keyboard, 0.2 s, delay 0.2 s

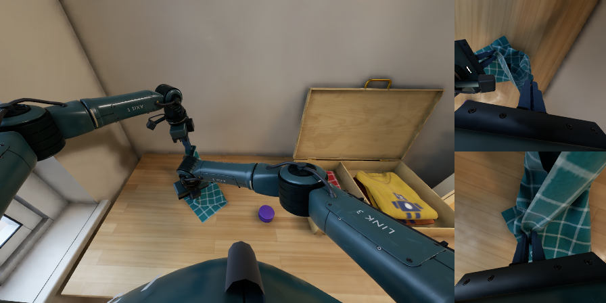R -136 567 376, -13 97 22, 86 0 52, 8. L -152 418 499, 10 99 10, -10 -9 99, 2. Base. Head 4 42. Camera 1321, 0 67 74, 100 0 0

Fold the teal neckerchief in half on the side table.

R> r2 x3 L> z3
